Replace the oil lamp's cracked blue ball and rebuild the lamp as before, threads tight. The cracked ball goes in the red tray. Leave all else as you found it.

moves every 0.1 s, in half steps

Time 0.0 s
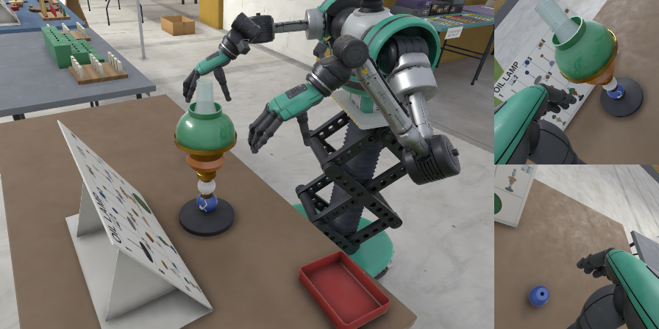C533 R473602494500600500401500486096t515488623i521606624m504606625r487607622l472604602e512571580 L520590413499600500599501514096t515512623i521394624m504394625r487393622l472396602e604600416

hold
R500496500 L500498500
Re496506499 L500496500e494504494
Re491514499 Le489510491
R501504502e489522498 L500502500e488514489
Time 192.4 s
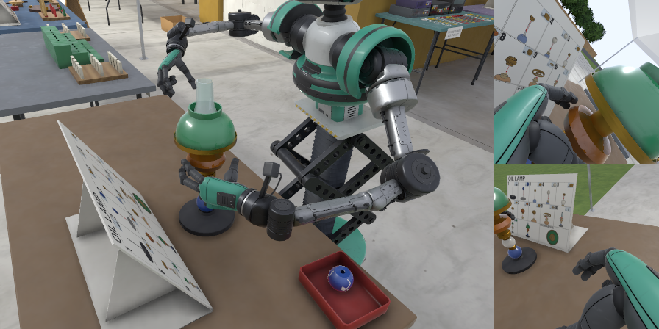C533 R450605518550572452431500428075t515501625i524592626m506591625r490540566l478539560e494576627 L482609417469500595595500531096t515511623i524395624m506395625r490459563l479460556e597610412

L527500512501422502500
L527498516501418502500r500500502l500500502
L522498520501420502500r500501501
L517496524501424504500r500501501e558468514
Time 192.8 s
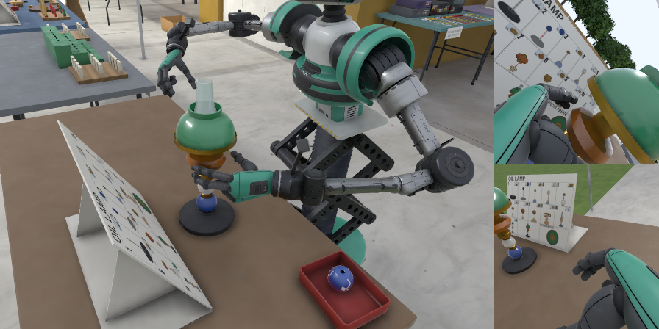C533 R450605519550572452431500428075t515501625i524592626m506591625r490540566l478539560e494576627 L486609419424501565565500576096t515511623i524395624m506395625r490459566l479461559e620610422

L513496525501426504500e523494513
L508500531501416502500e488564559
L502506537500404500500e444632614
L492500545500398500500e392654655
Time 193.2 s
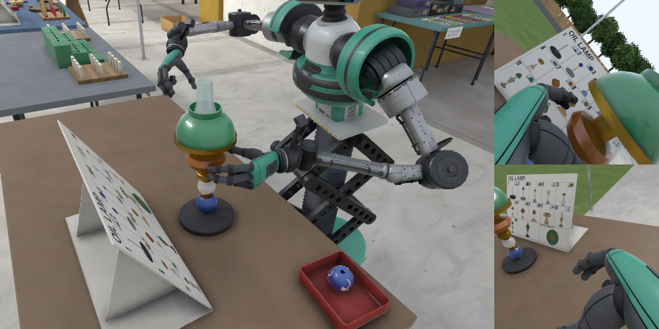C533 R450605518550572452431500428075t515501625i524592626m506591625r490540566l478539560e494576626 L487609421402500520520501598096t515511623i524395624m506395625r490460566l479461560e620620434

L485498548500398500500
L472496543501398502500e311590647
L461498534501394502500e279542595
L455496524499392503500e270500564
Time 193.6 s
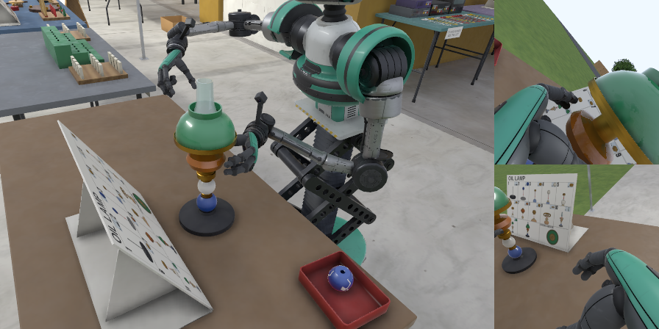C533 R450605519550572452431500428075t515501625i524592626m506591625r490540566l478539560e494576626 L485611425420501440440500580096t515511623i524395624m506395625r490460566l479461560e585639461

L455494511499398503500e283462534
L462494500499414503500e327446532
L473492490498440501500e385452539
L484494491500466500500e436468543
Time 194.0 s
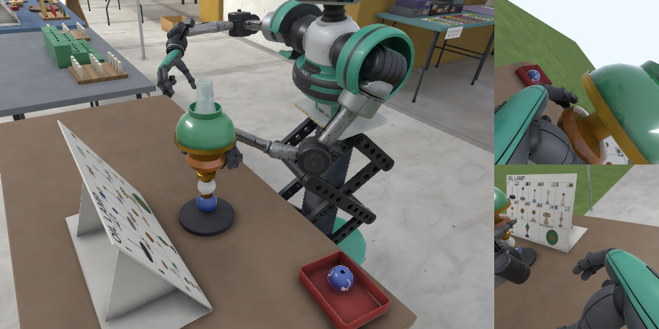C533 R450605519550572452431500428075t515501625i524592626m506591625r490540566l478539560e494576627 L481611424466500406406500534096t515511623i524395624m506395625r490460566l479461560e550631469

Le474484524
L497496499
hold
L500500500500500500500
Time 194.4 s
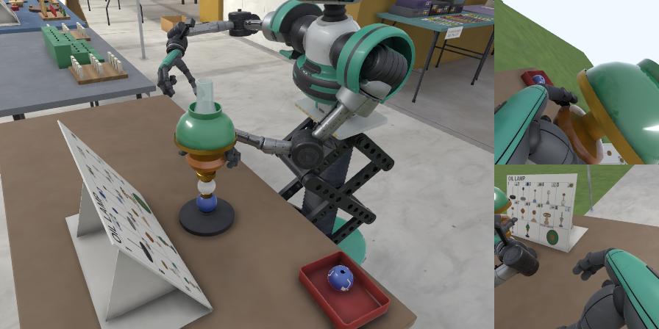C533 R450605519550572452431500428075t515501625i524592626m506591625r490540566l478539560e494576627 L480611423475500403403500525096t515511623i524395624m506395625r490460566l479461560e547629472

hold
hold
Lt500496501i500508501m500505500
hold
L500500500500502500500t500496501i500507501m500505500
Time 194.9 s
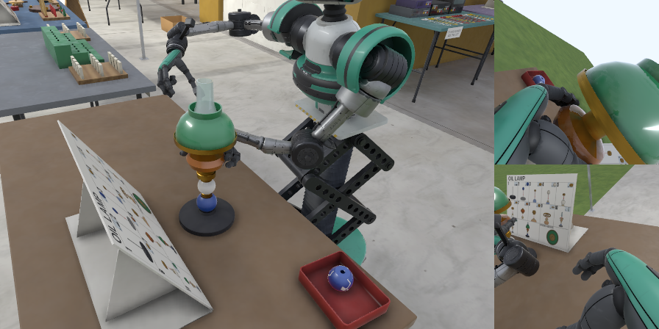C533 R450605519550572452431500428075t515501625i524592626m506591625r490540566l478539560e494576626 L480611423475500403403500525092t515508624i524403625m506399625r490460566l479461560e547629472

Lt500494500i500505500m500505500
Li500505500m500505500
Lt500497500i500501500m500505500
Lt500502500i500499500m500505500
L500498500500504500500t500500501i500501500m501500500
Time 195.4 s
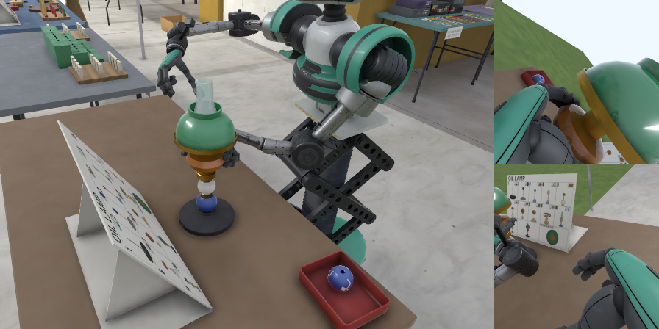C533 R450605519550572452431500428075t515501625i524592626m506591625r490540566l478539560e494576626 L480611423474500403403500526086t515505624i524404625m506404625r490460566l479461560e547629472

L503498501500514500500t500491501i500505500m500502500r500500499l500500499e521514480
L506500498500530500500t500485501i499508501m500505500r500500497l500500497e545524457
L508500493499556498500t500482501i499509501m500508500l501500497e588538436
L514500491501580497500i499509501m500509500r500500497e633540425
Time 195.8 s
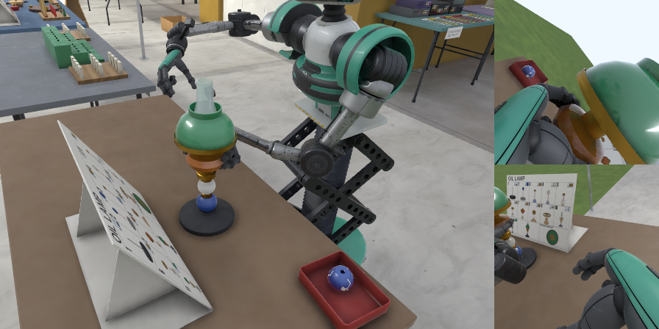C533 R450605519550572452431500428075t515501625i524592626m506591625r490540566l478539560e494576627 L480611423455500411411500545082t516502625i524405625m506404625r490460564l479461557e557634465

L514502487501600497500i499510501r500500497l501499497e669528406
L513502483499608498500t498485501e683494380
L510502480499608498500m501508500r500500497
L507502478499606498500t497484501r500500497l500500498
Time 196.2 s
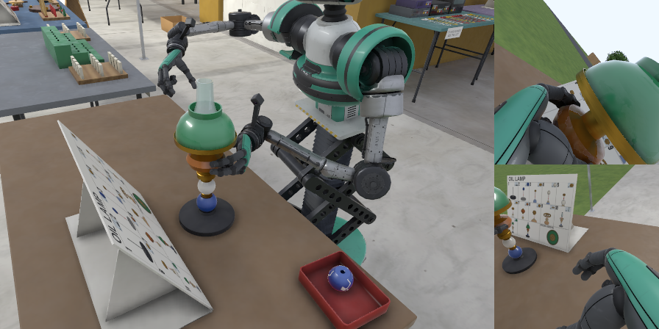C533 R450605519550572452431500428075t515501625i524592626m506591625r490540566l478539560e494576627 L480610422407500464464500593082t517503624i524407625m506405625r490460561l479460555e592634442

L506502479500602500500
L503502478500600500500
L502500480499592498500t496483501i499508501r500499498l500499498
L499500484499580498500
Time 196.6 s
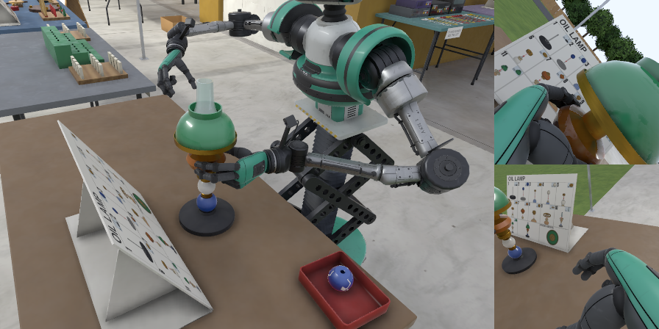C533 R450605519550572452431500428075t515501625i524592626m506591625r490540566l478539560e494576627 L480609422403499525525500597082t517503624i524407625m506405625r490460559l479460553e615606416

L497502486499570498500
L495504487499566496500t496485501r499499499l500499499e486566545
L494506487499570496500e448564528
L490506489499576498500e416540495
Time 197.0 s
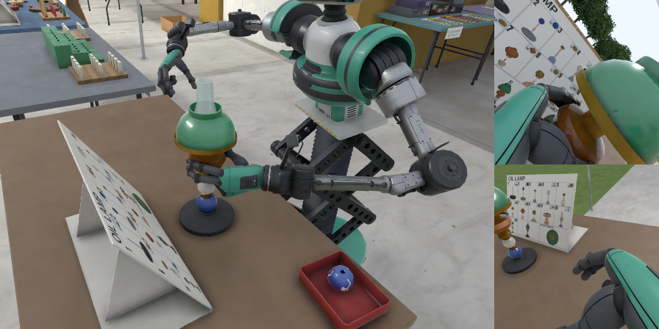C533 R450605519550572452431500428075t515501625i524592626m506591625r490540566l478539560e494576627 L480609422428500569569499572082t516501625i525405626m506404625r490459557l478459551e612613421

L487504492500580500500m500509500r500498499e390514470
L485504494500582500500e373492455
L484502497498582501500e355476459
L485502499497578499500
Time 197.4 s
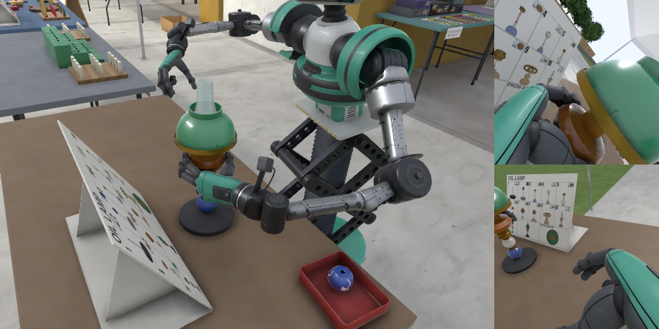C533 R450605518550572452431500428075t515501625i524592626m506591625r490540566l478539560e494576626 L480608421476499597597500524082t517501625i525405625m507404625r490457556l478458551e587613413

L485500501497572499500
L486500503497566499500
L487500505497560499500
L491498503497548499500
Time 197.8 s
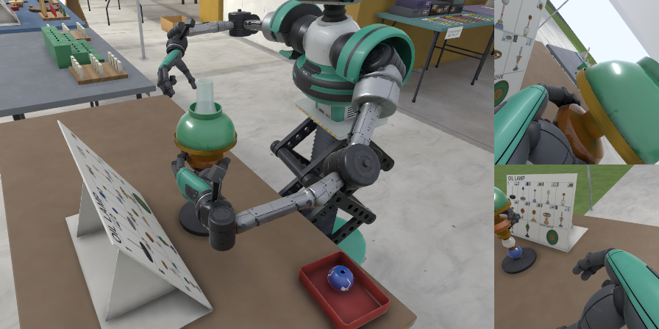C533 R450605519550572452431500428075t515501625i524592626m506591625r490540566l478539560e494576627 L479609421529499596596500471082t516502625i525405626m506404625r490457556l478458551e556605414

L495498504498532501500
L497498503498516501500
hold
hold
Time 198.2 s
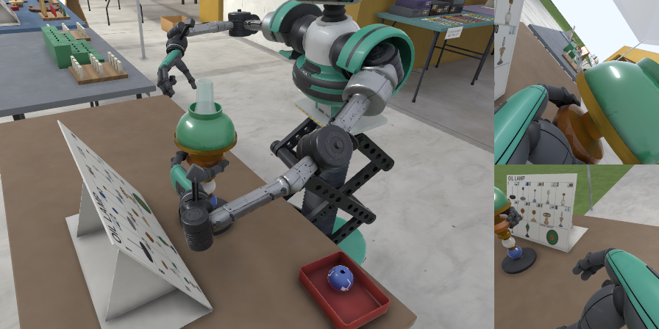C533 R450605519550572452431500428075t515501625i524592626m506591625r490540566l478539560e494576627 L478609422543500590590500457082t515502624i525406626m506404625r490457556l478458551e544597417

hold
Lt498492501i499505500m501505500
Lt500499500i500501500m500501500
Lt500501500i500499500m500499500
L502500499501496502500t500501500i500498500m500498500
L501500491501486502500t500501500i500498500m500497500
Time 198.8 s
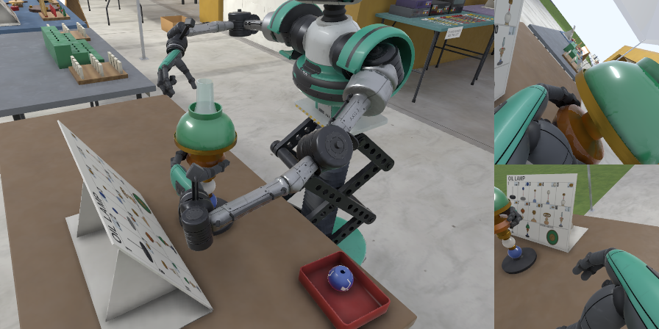C533 R450605519550572452431500428075t515501625i524592626m506591625r490540566l478539560e494576627 L478609422542500591591500458086t515505624i525404625m506403625r490457556l478458551e545598417

L503500484500472500500t500502500i500497500m500497500
L508502480500456500500t500507499i500493500m500492500r500501502l500501501
L515502482501444502500i499493499r500502506l501502505
L522502484503438501500i499495499r500501504l500501504e656542481
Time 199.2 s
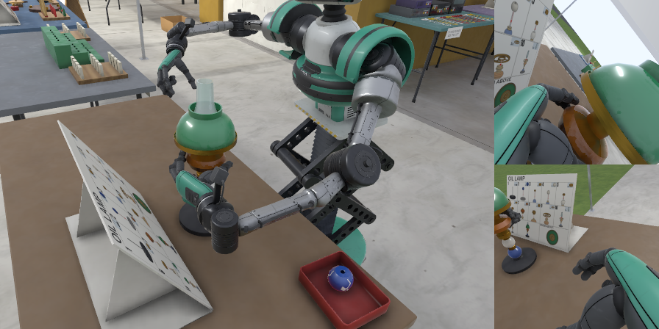C533 R450605518550572452431500428075t515501625i524592626m506591625r490540566l478539560e494576626 L479609418516501599599500484096t515510623i525396625m506396625r490458558l478459552e564607413

L525500487503434501500m500499500r500503504l500501503e666520486
L530500490503430501500r500502504l500500502
L530502496502428499500
L529502505502424499500e645518546
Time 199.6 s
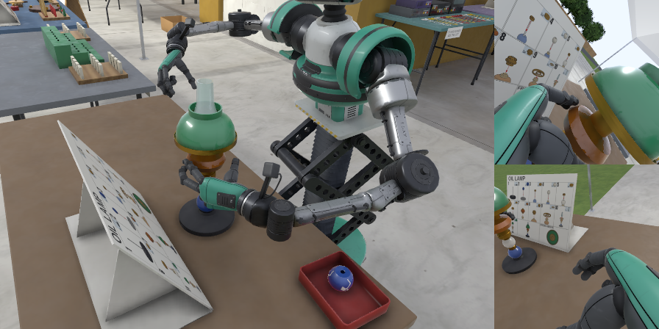C533 R450605518550572452431500428075t515501625i524592626m506591625r490540566l478539560e494576626 L482609416469500595595500531096t515512623i524399626m506395625r490461563l478460556e597610412

L527500512500420500500r500500502l500500502e629518564
L527498516501418502500e614504562
L522496520501422502500r500499501e589478537
L517498524501424504500r500499501l501500501e557470512
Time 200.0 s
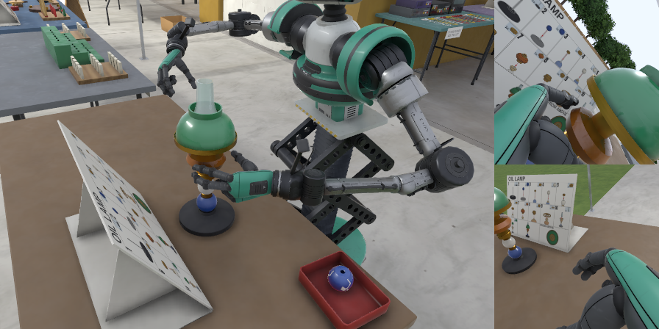C533 R450605519550572452431500428075t515501625i524592626m506591625r490540566l478539560e494576627 L485609419424501565565500576096t515512623i524399626m506395625r490461565l478460558e620610423

L513496525499424504500e523494513
L508500531501416502500e488566559
L502502537500406500500l500501501e444630614
L494502544500400500500
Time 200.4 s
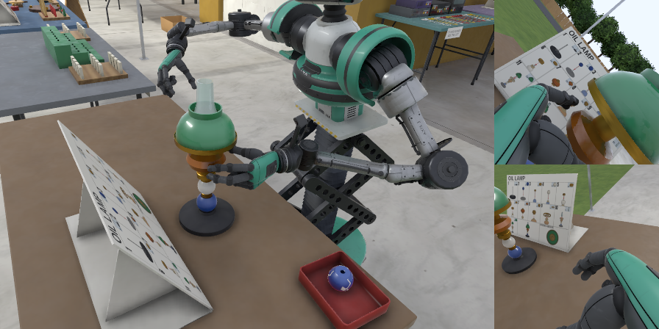C533 R450605518550572452431500428075t515501625i524592626m506591625r490540566l478539560e494576626 L487610422401500511511501599096t515512623i524399626m506395625r490460566l479460559e620620434

L484498546501398502500
L472498543501396502500e309592647
L459498535501392502500e276542593
L455496524499392503500e270498564
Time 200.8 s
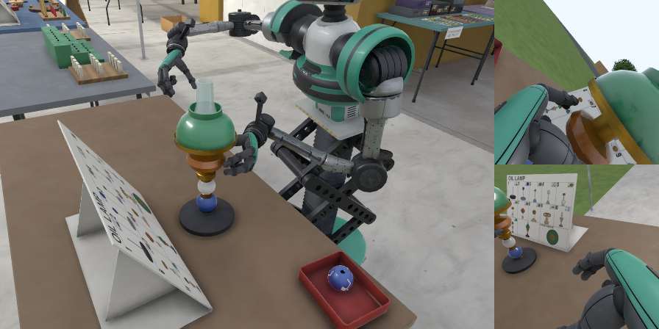C533 R450605519550572452431500428075t515501625i524592626m506591625r490540566l478539560e494576626 L485611425420501440440500580096t515512623i524399626m506395625r490460566l479461559e585639461

L455494511499398503500e286462535
L464494500498416501500e329448531
L473492490498440501500e385452539
L483494489500466500500e436468543
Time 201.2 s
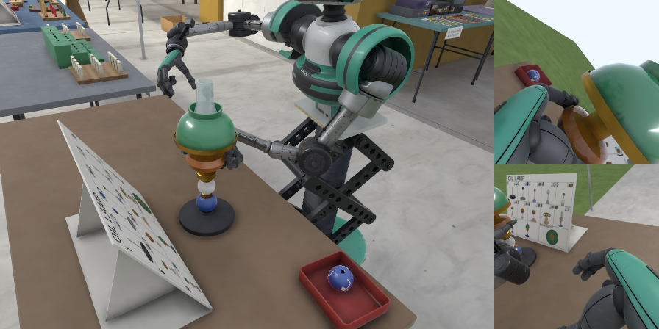C533 R450606519550572452431500428075t515501625i524592626m506591625r490540566l478539560e494576626 L480612424469499405405500531096t515512623i524399626m506395625r490460566l479461559e550631469

L494496494502486499500
L497498499
hold
hold
hold
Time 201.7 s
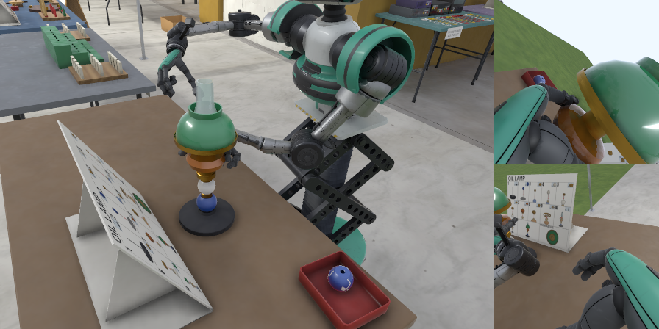C533 R450605519550572452431500428075t515501625i524592626m506591625r490540566l478539560e494576627 L480611423475500403403500525096t515512623i524398626m506395625r490460566l479461559e547629472

Lt500494501m500502500
Lt500491501i500498499m500505500
hold
L500500500500502500500t500494500m500505500
Lt499500500m500505500
